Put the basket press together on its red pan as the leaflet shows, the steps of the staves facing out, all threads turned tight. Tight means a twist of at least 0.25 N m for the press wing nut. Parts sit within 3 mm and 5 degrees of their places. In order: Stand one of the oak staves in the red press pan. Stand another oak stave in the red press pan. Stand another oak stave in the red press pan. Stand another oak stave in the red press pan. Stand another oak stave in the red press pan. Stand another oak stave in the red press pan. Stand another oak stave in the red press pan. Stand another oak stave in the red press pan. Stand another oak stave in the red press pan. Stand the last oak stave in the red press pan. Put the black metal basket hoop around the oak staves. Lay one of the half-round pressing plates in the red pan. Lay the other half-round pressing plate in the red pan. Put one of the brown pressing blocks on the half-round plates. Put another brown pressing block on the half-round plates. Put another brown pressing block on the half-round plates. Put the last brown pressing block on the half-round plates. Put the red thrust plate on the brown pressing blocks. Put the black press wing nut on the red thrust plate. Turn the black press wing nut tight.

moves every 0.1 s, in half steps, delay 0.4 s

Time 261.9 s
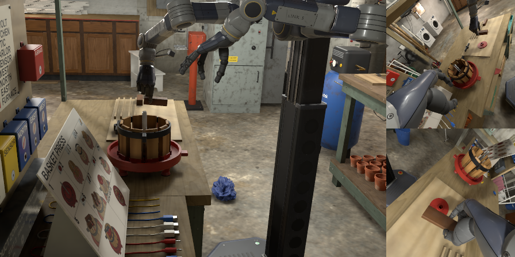C519 R459620682498597523506523403014t515527624i515568625m507545563r490543556l478541551e494528644 L516565549501600500586499449066t515469624i521419625m504355610r485371611l468387597e613522524

R498466398e552470464
R498466398e549476469
R496466399e547484472
R496466399e541486478
R498464398e539486482
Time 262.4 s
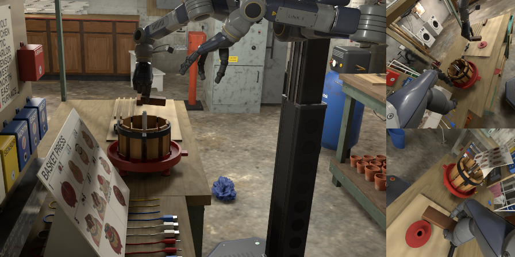C519 R459611653498597523506523403014t515527624i515568625m507545563r490543556l478541551e509519631 L516565549501600500586499449066t515469624i521419625m504355610r485371611l468387597e613522524

R498464398e534486486
R498466398
R498466398
R498468398
R499470397e507502497
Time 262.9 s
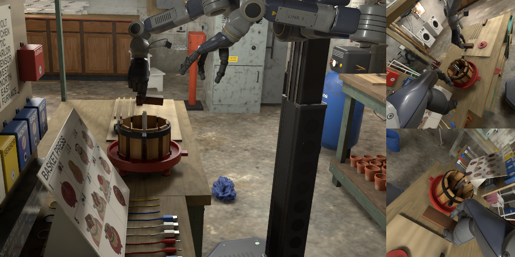C519 R458601625499597523506523403014t515527624i515568625m507545563r490543556l478541551e521515625 L516565549501600500586499449066t515469624i521419625m504355610r485371611l468387597e613522524

R500476407
R499484425497500501500
R500494453
R501498482
hold
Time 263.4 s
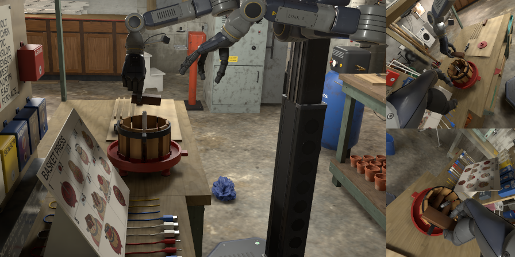C519 R458593596498597523506523403014t515527624i515568625m507545563r490543556l478541551e525516623 L516565549501600500586499449066t515469624i521419625m504355610r485371611l468387597e613522524

hold
hold
hold
hold
hold
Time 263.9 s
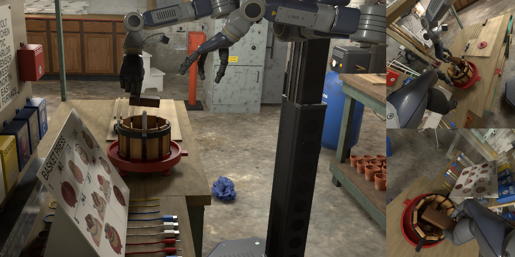C519 R458593590498597523506523403014t515527624i515568625m507545563r490543556l478541551e524518623 L516565549501600500586499449066t515469624i521419625m504355610r485371611l468387597e613522524

hold
R500518507
R500540507
R499556506
R501560503e485532502
R502560504e486528503
R502552504500500500500
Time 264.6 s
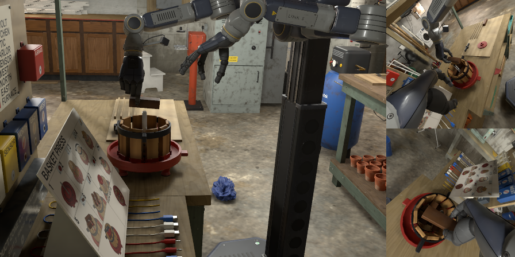C519 R458597590498597522506523403014t515527624i515568625m507545563r490543556l478541551e524520623 L516565549501600500586499449066t515469624i521419625m504355610r485371611l468387597e613522524

R503538502
R502526504
R502518504
R501516503
R502510501
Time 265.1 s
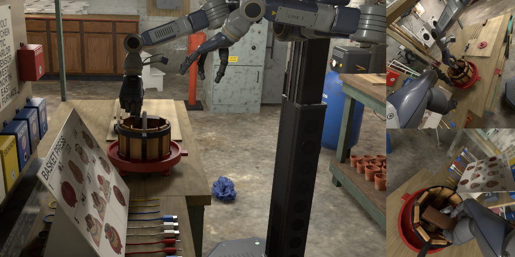C519 R457612590499597523506523403014t515527624i515568625m507545563r490543556l478541551e521528623 L516565549501600500586499449066t515469624i521419625m504355610r485371611l468387597e613522524

hold
hold
R502500504t500509498i501491498
Rt500503499i500497499
Rt500499500i500501500
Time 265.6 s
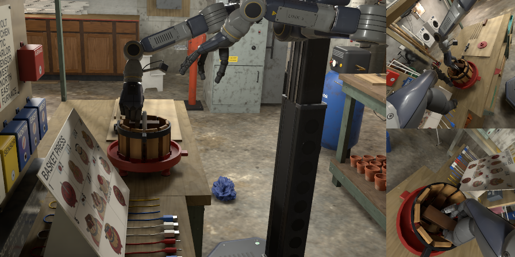C519 R457616590499597523506523403014t515527624i515568625m507545563r490543556l478541551e520530624 L516565549501600500586499449066t515469624i521419625m504355610r485371611l468387597e613522524

Rt500498500i500502500
Rt500498500i500503500
hold
Ri500501500
Rt500498500m500499503r500499502l500499502
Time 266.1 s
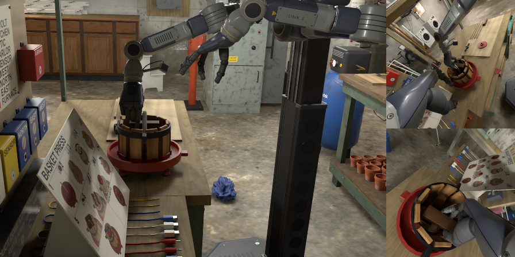C519 R457616590499597523506523403017t515525624i515569625m507545563r490543556l478541551e521530624 L516565549501600500586499449066t515469624i521419625m504355610r485371611l468387597e613522524

R502494501m500499507r500496504l500499504
R502466501t500498500m500498507r500499505l500499503
R501434505i500501500m500500506r500499503l501499505
R501412517500504500500m500500505r500501504l501499504e511446497
R499408532500508500500l501499504e511436502
R497436563498514499500r500501503
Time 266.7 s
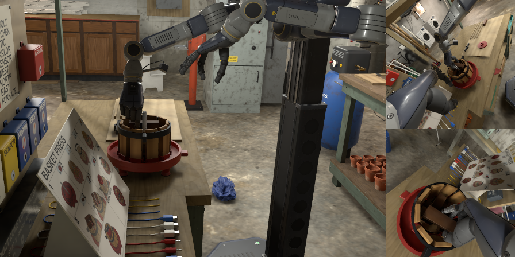C519 R457615590499597523506523403020t515523624i515571625m507544568r490541559l478540554e521529623 L516565549501600500586499449066t515469624i521419625m504355610r485371611l468387597e613522524

R492474594496520500500r500500502
R489502608496524500500
R489516610496526500500r500499501e485488510
R490520609496526500500r500499501e476490513
R491522607497524501500e470496515
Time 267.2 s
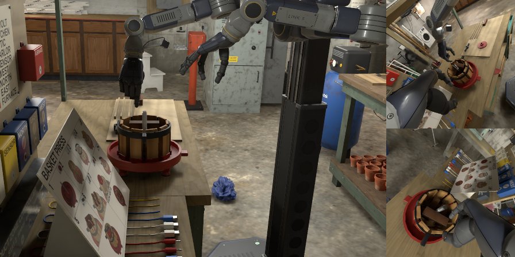C519 R456596600500598521498521402021t515522624i515572625m507543574r490542564l479539559e525515623 L516565549501600500586499449066t515469624i521419625m504355610r485371611l468387597e613522524

R493522608497524501500e464502518
R492522610497524501500r500500501e460506520
R492522610496524502500e455508524
R492522610496526502500e452508529
R492522610497526501500e446516535
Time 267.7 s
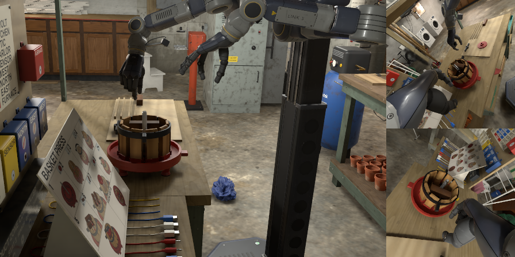C519 R453600629505599516475517405021t515522624i515572625m507543574r490540565l479539559e518513627 L516565549501600500586499449066t515469624i521419625m504355610r485371611l468387597e613522524

R491522607497524501500e447516538
R490520609496524502500e445516544
R492522610496524502500e445520548
R493522608496524502500e445522556
R493522608498524503500e448524559
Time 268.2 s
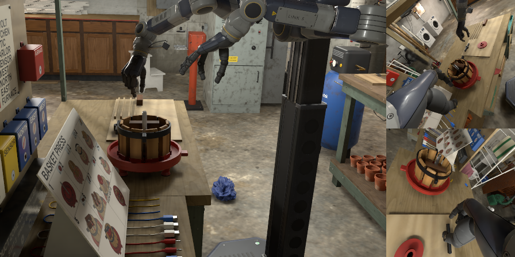C519 R450607658507599511453513413021t515522624i515572625m507543574r490540566l479539559e504516635 L516565549501600500586499449066t515469624i521419625m504355610r485371611l468387597e613522524

R492520610497526505500e450528563
R490520609497526505500e453526570
R493524608496524502500e457526579
R493522608498524503500e463528576
R491520607498524503500e469528577
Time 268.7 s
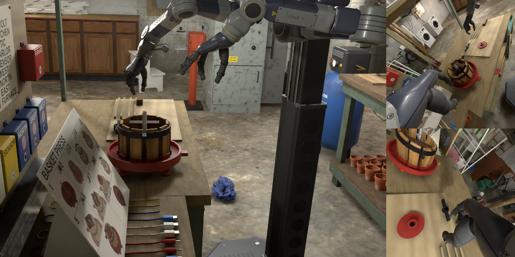C519 R447613687506600507434509426021t515522624i515572625m507543574r490540566l479539559e489522651 L516565549501600500586499450066t515469624i521419625m504355610r485371611l468387597e613522524

R491520607497526505500e474524582
R494524606498526503500e481528582
R491520607500524504500e486524585
R493522608500524504500e492524586
R494520606499526506500e499526583
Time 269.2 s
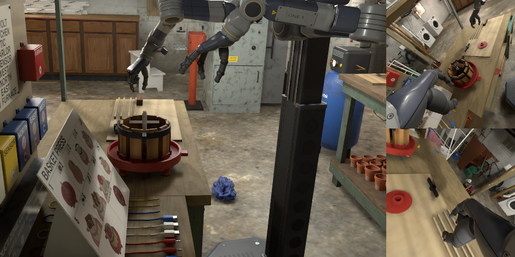C519 R443619716505600502418505443021t515522624i515572625m507543574r490540566l479539559e479530673 L516565549501600500586499449066t515469624i521419625m504355610r485371611l468387597e613522524

R494522606499526506500e504528582
R494522606500524504500e510530583
R492522605500524504500e516530582
R492526598501524505500e521530578
R496536572500518504500
